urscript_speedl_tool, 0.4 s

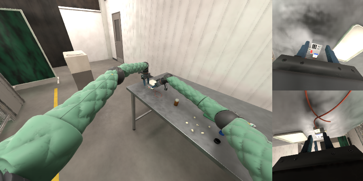R 198 524 869, -48 73 49, -71 0 -71, 35. L 121 527 937, 13 98 -13, 71 0 71, 55. Camera 576, 0 55 83, 100 0 0

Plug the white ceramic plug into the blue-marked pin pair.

speedl(in_tool([-0.025, 0.000, -0.135, 0.00, 0.00, 0.00]), a=5) # right
rq_move(173) # right
speedl(in_tool([-0.015, -0.002, -0.121, 0.00, 0.00, 0.00]), a=5) # left
rq_move(127) # left
